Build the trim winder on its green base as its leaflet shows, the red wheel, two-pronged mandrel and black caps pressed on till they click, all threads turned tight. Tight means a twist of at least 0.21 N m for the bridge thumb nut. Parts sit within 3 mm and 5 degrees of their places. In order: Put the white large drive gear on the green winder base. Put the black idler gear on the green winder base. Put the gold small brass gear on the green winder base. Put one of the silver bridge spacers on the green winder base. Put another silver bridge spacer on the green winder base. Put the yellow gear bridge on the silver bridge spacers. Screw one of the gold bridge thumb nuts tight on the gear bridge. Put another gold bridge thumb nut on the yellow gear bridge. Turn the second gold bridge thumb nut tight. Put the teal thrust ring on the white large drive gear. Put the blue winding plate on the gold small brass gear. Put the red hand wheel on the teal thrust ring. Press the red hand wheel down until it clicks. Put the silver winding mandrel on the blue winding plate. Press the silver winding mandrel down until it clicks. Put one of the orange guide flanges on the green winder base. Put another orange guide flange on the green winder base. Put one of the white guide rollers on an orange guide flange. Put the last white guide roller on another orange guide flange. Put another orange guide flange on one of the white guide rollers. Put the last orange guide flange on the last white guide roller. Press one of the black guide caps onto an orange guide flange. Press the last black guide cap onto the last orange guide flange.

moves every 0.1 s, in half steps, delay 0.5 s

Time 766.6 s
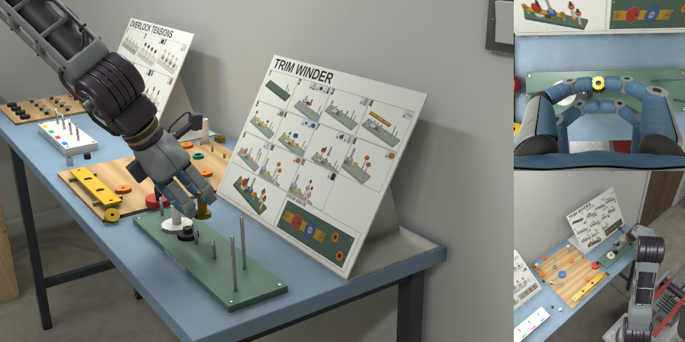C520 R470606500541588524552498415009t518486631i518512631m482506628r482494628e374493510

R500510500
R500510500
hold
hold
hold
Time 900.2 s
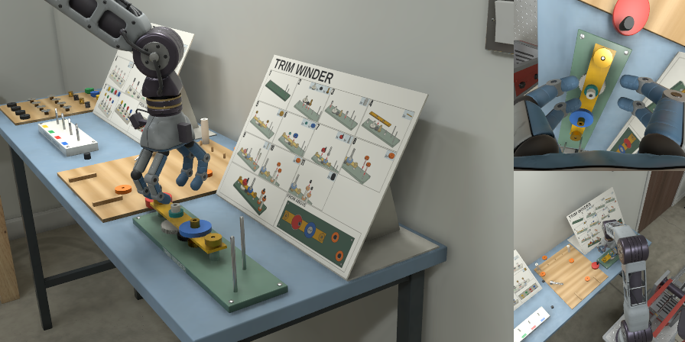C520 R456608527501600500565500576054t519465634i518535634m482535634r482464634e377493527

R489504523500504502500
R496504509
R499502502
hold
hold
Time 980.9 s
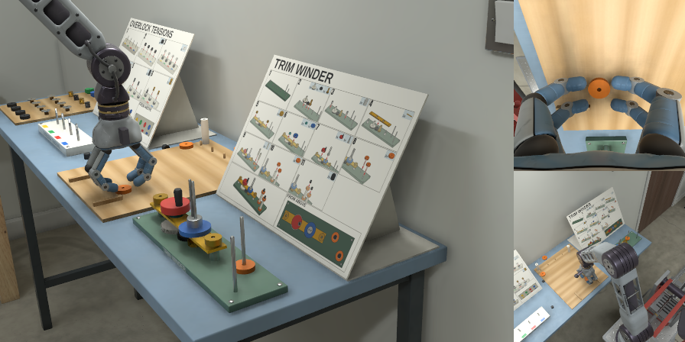C520 R427621565500600500585500552031t519476631i518524631m482524631r482476631e366489543

Rt500503500i500498500m500498500r500502500
Rt500506500i500495500m500495500r500505500
hold
Ri500495500m500495500r500505500
Rt500502500i500495500m500495500r500505500
Rt500502500i500495500m500495500r500505500
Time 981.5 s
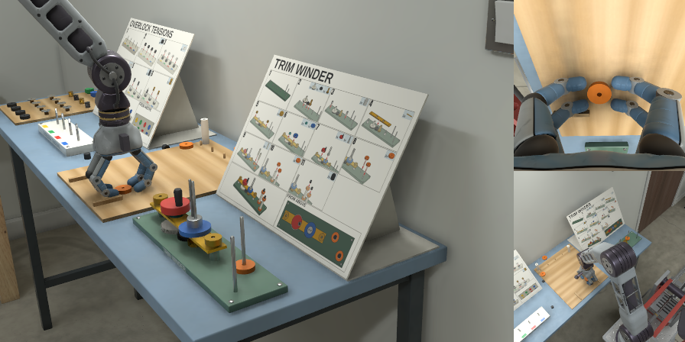C520 R427623565500600500585500552031t519476631i518524631m482524631r482476631e368490543

Rt500502500i500495500m500495500r500505500
Rt500503500i500495500m500495500r500505500
Rt500504500i500495500m500495500r500505500
Rt500504500i500495500m500495500r500501500
Rt500500498i500497498m500497498r500503498
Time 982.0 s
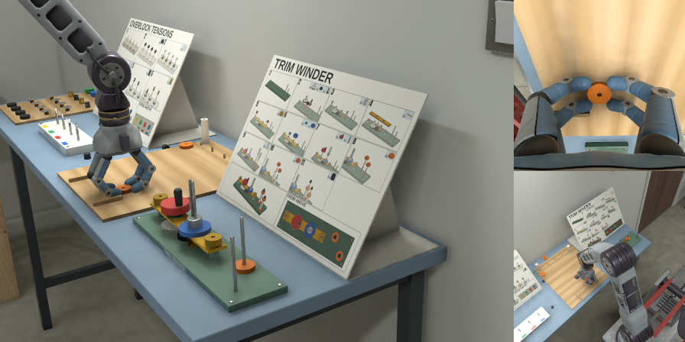C520 R427623565500600500585500552018t519482631i518517631m482517631r482483631e368490543

Rt500503497i500493496m500494496r500507496
Rt500505496i500490494m500491494r500511494
Ri500491495
Ri500491494
Rr500511494
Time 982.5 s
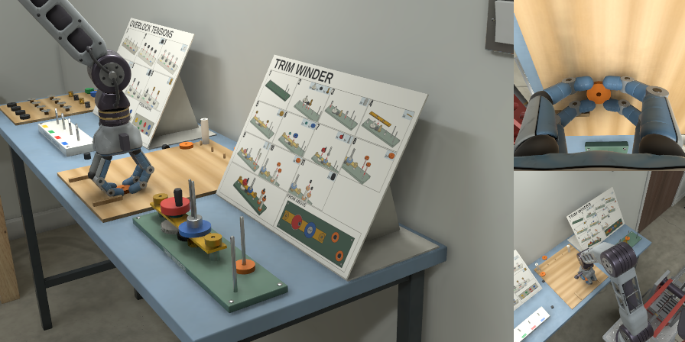C520 R427623565500600500585500552011t519485632i518513632m482513632r482486632e368490543

Ri500490494m500490494
hold
hold
R501482494t500506497r500512494
R500462484500502500500
R503454452
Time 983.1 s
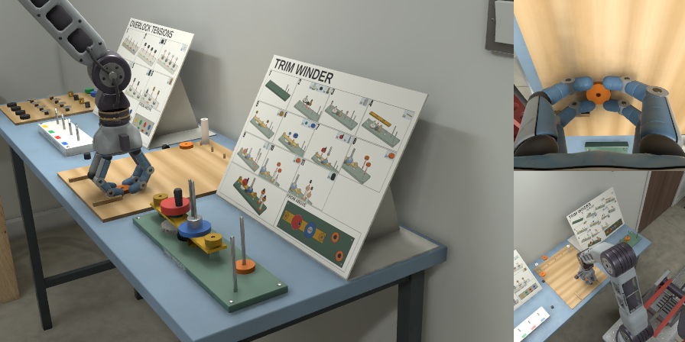C520 R427623565500600500585500552011t519485631i518512631m482513631r482486631e368490543

R506458422500504500500
R513460402500504500500
R518462397500504500500
R526462395500504500500
R531464398498504500500
R537466398498504500500
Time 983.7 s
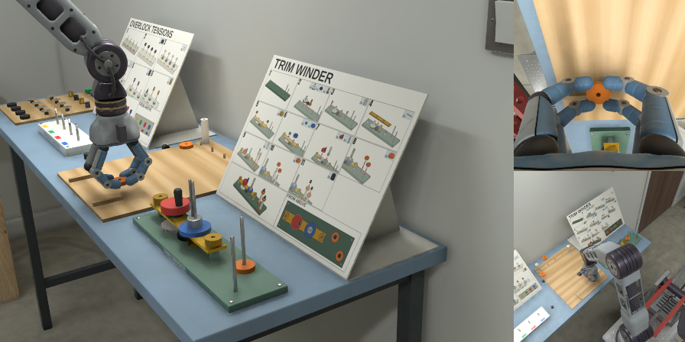C520 R427616558500600500586500551011t519485631i518512631m482512631r482486631e363487540

R541468399498504500500
R546468402498504500500
R551470405498504500500
R557472406498504499500
R562474409498504499500
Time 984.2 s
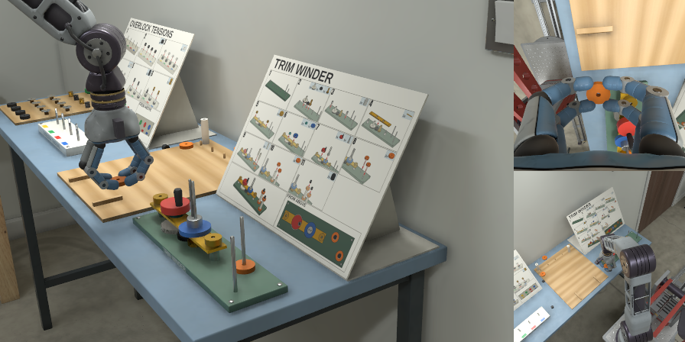C520 R433606530500600501588500548011t519485631i518512631m482512631r482486631e359485529

R565476412500504500500
R570478413500504500500
R572480415498504500500
R574484416498504499500
R577488418500506498500
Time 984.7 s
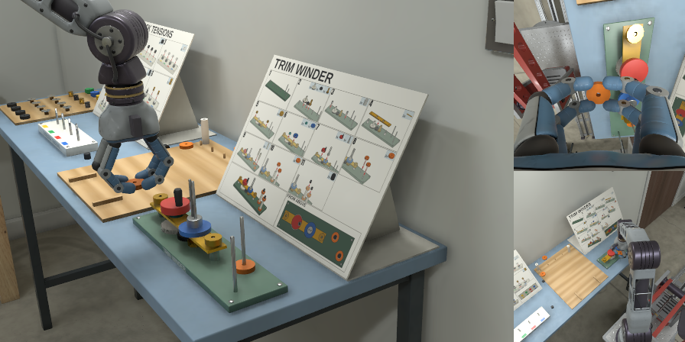C520 R447598504500600500590500545011t519485631i518512631m482512631r482486631e365487520

R577490420
R577496420500504500500
R573502420
R565510429498504499500
R551514438
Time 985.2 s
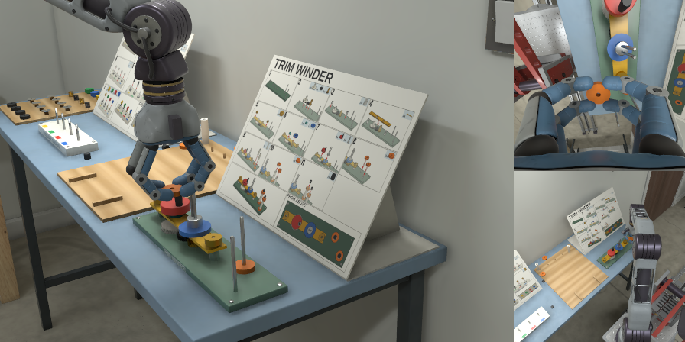C520 R467592481500600500591500541011t519485631i518512631m482512631r482486631e380496509

R531518459500502498500
R515518478
R506510492
hold
Rt499505497i500489493r500512493
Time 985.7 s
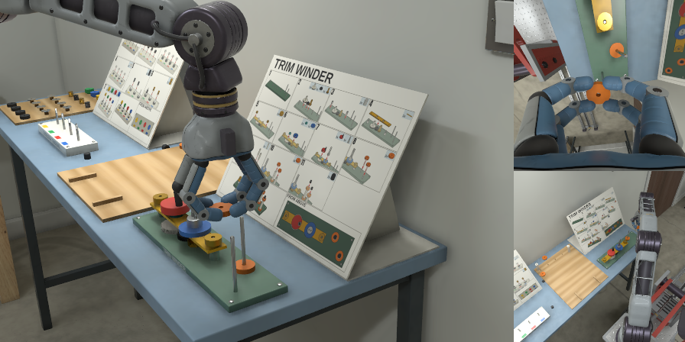C520 R486592461499600500593500537011t519485631i518512631m482512631r482486631e398515497

hold
hold
hold
hold
hold
R497510511498500500500
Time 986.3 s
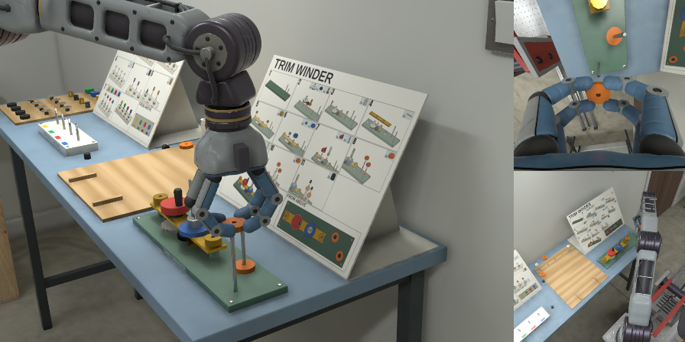C520 R489595456500600500593500537012t518484631i518512631m482512631r482486631e402522493

R491520523
R493524522499500502500
R497520511
R499516504
R500512500
R500508500
hold
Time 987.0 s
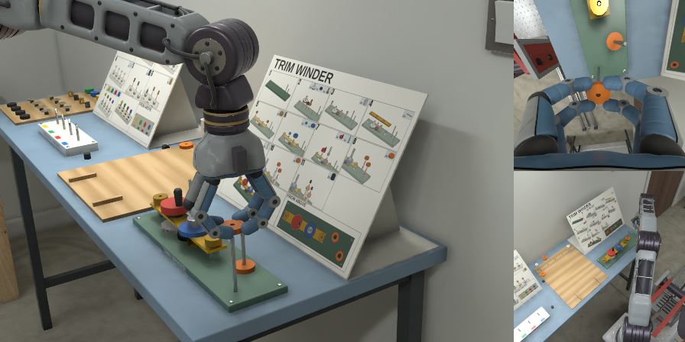C520 R488598459500600499593500537012t518484631i518512631m482512631r482486631e402520495

hold
R500516500
R500534500
R500546500
R500550500
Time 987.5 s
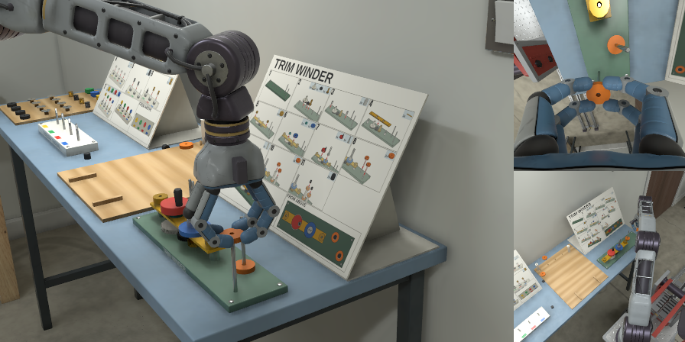C520 R488601460499600499593501537012t518484631i518512631m482512631r482486631e402520496

R500552500
R500552500
R500548500
R500540500
R500528500
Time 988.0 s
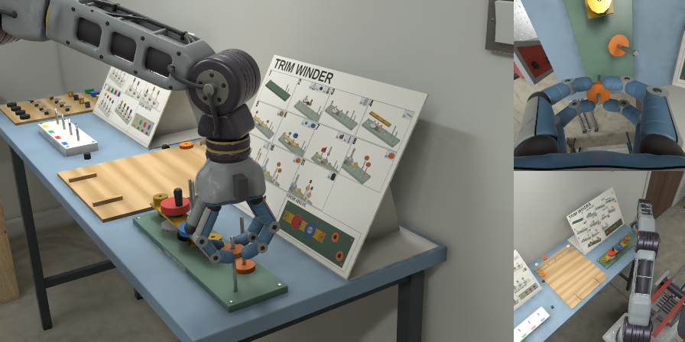C520 R488609460499600499593501537012t518484631i518512631m482512631r482486631e403522495

R500518500
R500508500
R500504500
hold
hold
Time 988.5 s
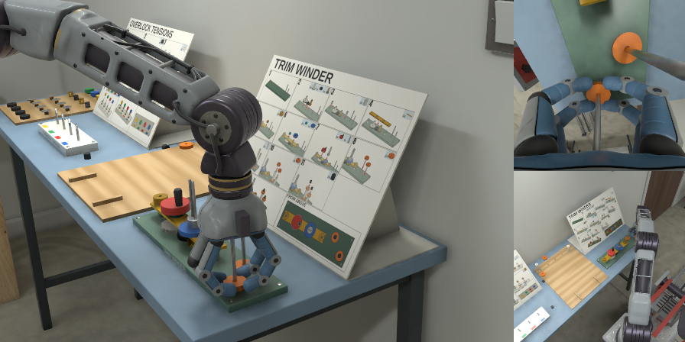C520 R488621460499600499593501537012t518484631i518512631m482512631r482486631e406526494

R500504500500502500500t500503498i500495497m500495497r500507496
Rt500500501i500499500m500499500r500501500
Rt500499500i500501500m500501500r500499500
hold
Rt500498500i500501500m500502500r500498500
Rt500498500i500502500
Rt500495500i500506500m500505500r500493501
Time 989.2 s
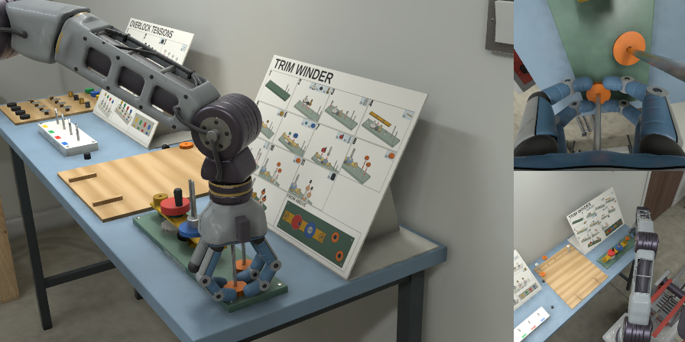C520 R488622460499600499593501536012t518484631i518512631m482513631r482486631e406526494

Rt500494500i500510500m500508500r500490501
Rt500496500i500508500r500489501
Ri500504500r500490501
hold
Rr500495501
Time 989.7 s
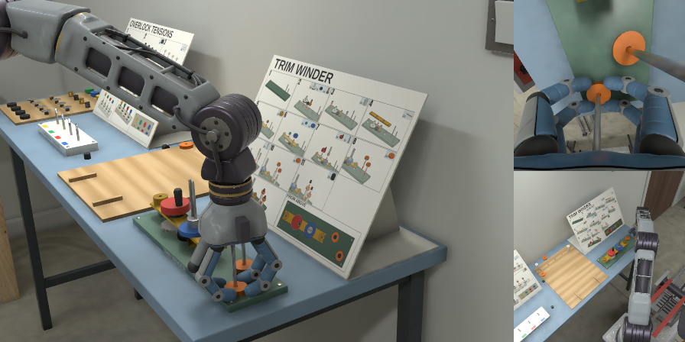C520 R488622460499600499593501536015t518482631i518514631m482514631r482485630e406526494

R500502500500502500500r500501500
R500498500r500504500
R498480500r500505500
R500456500
R500426500
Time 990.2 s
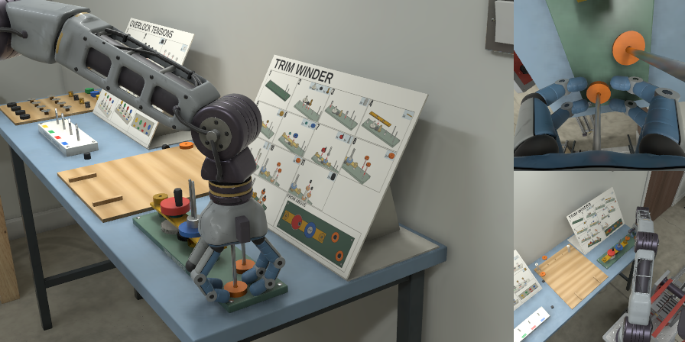C520 R488622460499600499593501536029t518477631i518522631m482522631r482474631e406526494

R499406504
R498402517
R496412536500502500500
R491436564500506500500
R487460590500508502500
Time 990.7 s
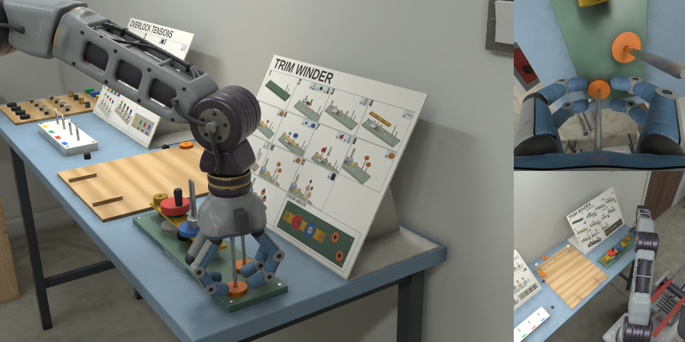C520 R487618460499600499594501535029t518477631i518522631m482522631r482477631e405525495

R486476604500510502500
R487482606500510500500
R485486607502508500500
R485488607502508500500
R487492606500510500500
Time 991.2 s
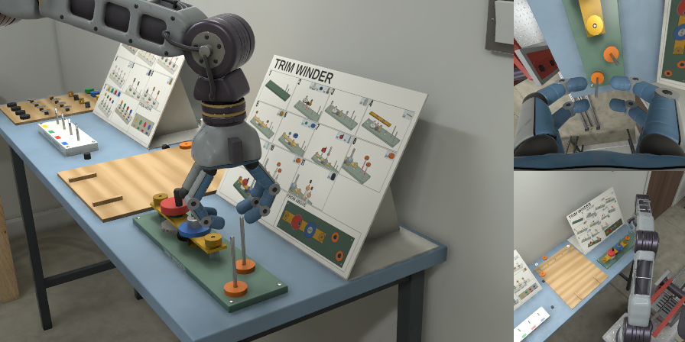C520 R486595468500600498594501533029t518477631i518522631m482522631r482478631e399515500

R485494609500510500500
R485494609502508500500
R485494609502508500500
R485498607500508502500
R485500607500510502500
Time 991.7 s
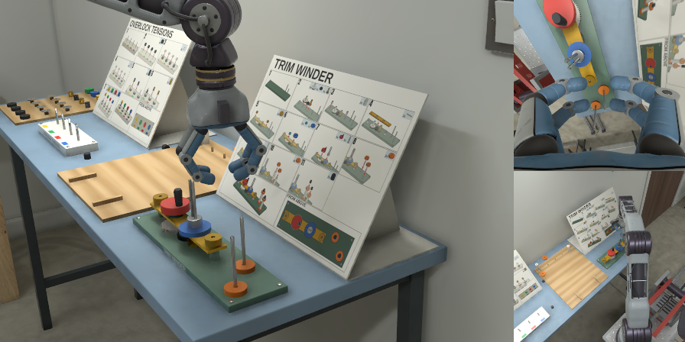C520 R482590496500600499597500525029t518477631i518522631m482522631r482478631e392505514

R487502606502510500500
R487502608502508500500
R485504609502508500500
R485504609502510500500
R485504607502510500500
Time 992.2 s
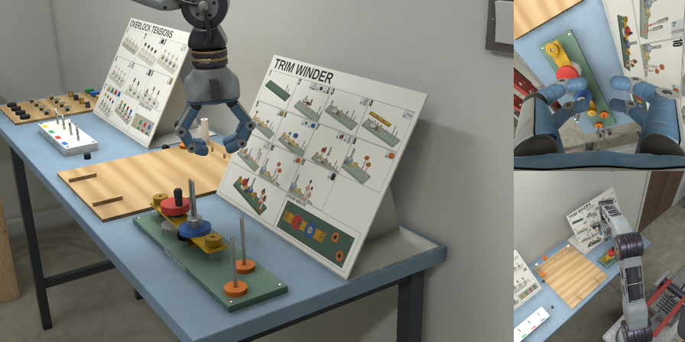C520 R478589526500600498599500517029t518477631i518522631m482522631r482478631e388500527

R485506607500508500500
R485510607500508500500
R485510609502508500500
R487510606502508500500
R487512606502508501500
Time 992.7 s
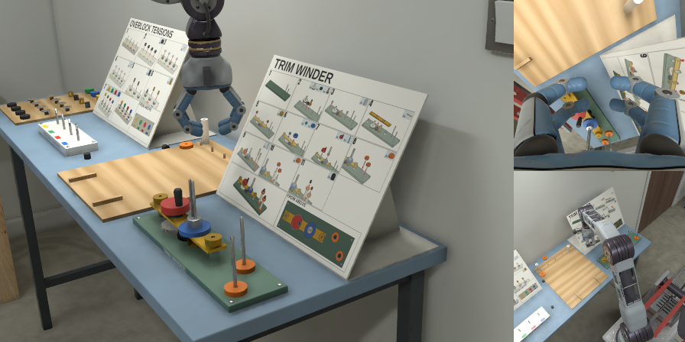C520 R474590555500600499600500508029t518477631i518522631m482522631r482478631e385499539

R485514607502510501500
R485514607500510500500
R485518607500508500500
R487520606502508500500
R486522604502508500500
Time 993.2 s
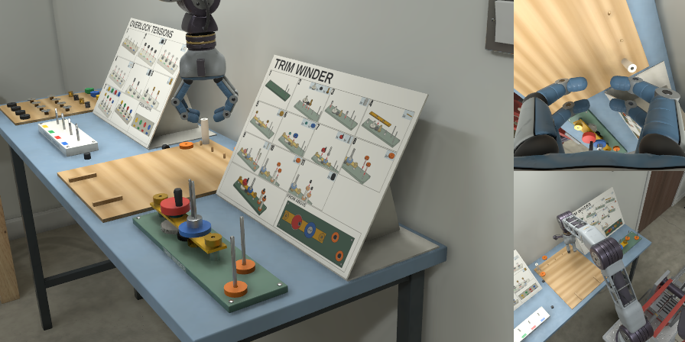C520 R470592584500600499600500500029t518477631i518522631m482522631r482478631e385502551

R485526600502508500500
R488528585500508500500
R492526568500506500500
R494522545502504500500
R495518524
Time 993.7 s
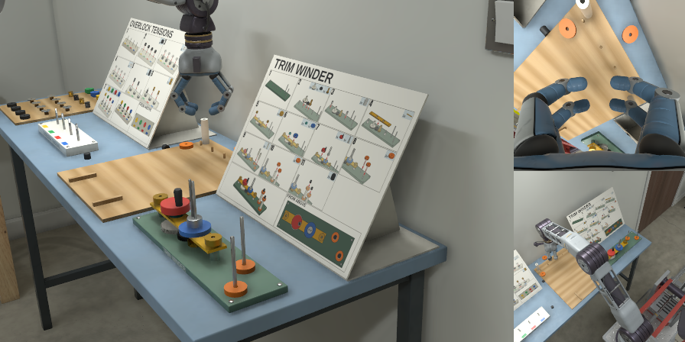C520 R466596612500600499600500492029t518477631i518522631m482522631r482478631e388510566

R500510508
hold
R500500500
hold
hold
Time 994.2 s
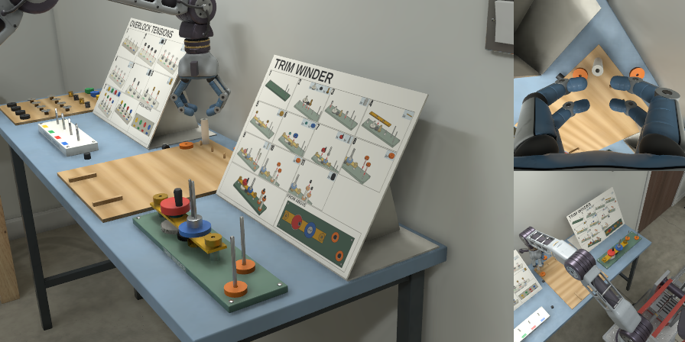C520 R463603633500600499599500486029t518477631i518522631m482522631r482478631e390520578

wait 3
R500514500500502500500
R502528500
R502534500
R500530498
R500524500
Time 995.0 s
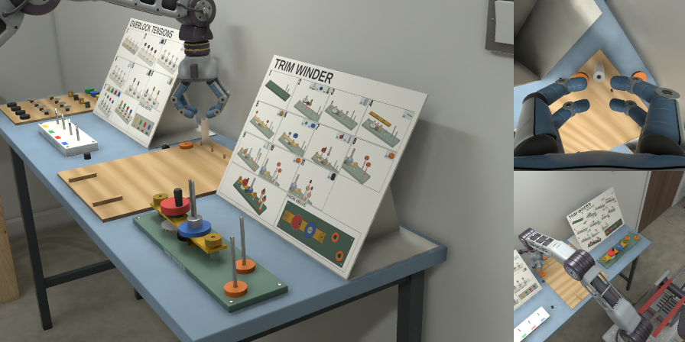C520 R463604634500600500599500486029t518477631i518522631m482522631r482478631e390520578

R500518500
hold
hold
R500500500
hold
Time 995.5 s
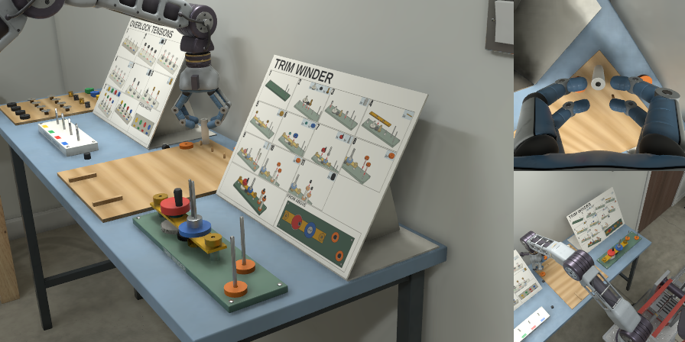C520 R463611634500600500599500485029t518477631i518522631m482522631r482478631e391522579

Rt500501500i500498500m500498500r500502500
Rt500505500i500494500m500494500r500506500
Rt500508500i500491500m500491500r500509500
Rt500511500i500494500m500495500r500505500
Rt500505500i500494500m500494500r500505500
Rt500497499i500499499m500499499r500501499
Rt500501496i500488493m500490494r500510494
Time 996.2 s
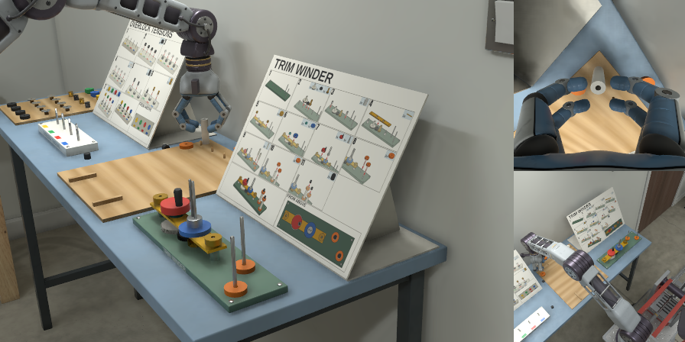C520 R463613634500600500599500485028t518478631i518521631m482521631r482478631e391523579

Rt500509492i500481487m500483488r500518488
Rt500515490i500477484m500478485r500522485
Ri500480486m500485490r500515490
Rt501516491i500477486m500483490r500517490
Rm500484491r500516491
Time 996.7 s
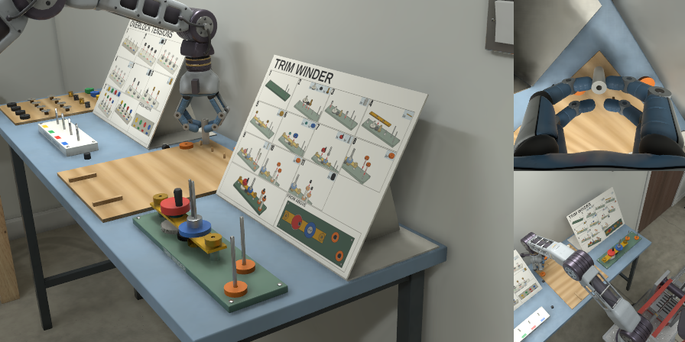C520 R463613634500600500599500485015t518484631i518515631m482513631r482486630e391523579

Ri500478486m500485491r500515491
R500496498t500512493i500481488m500488493r500512493
R501484494t499510494i500483490m500490494r500509495
R500470482t499509495i500486492m500493496r500507496
R502468450t500507496i500488493m500494497r500505497
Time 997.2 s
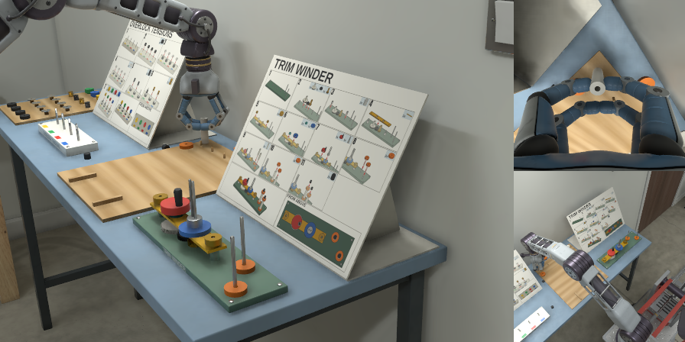C520 R463613634500600500599500485011t518485630i518512630m482506626r482494626e391523579

R503474417t500506497i500489494m500496498r500504498
R504478398i500490495m500497498r500503499
R505480392t500505497i500491495r500503499
R508482389m500497498r500502499
R510482389i500492496m500498499
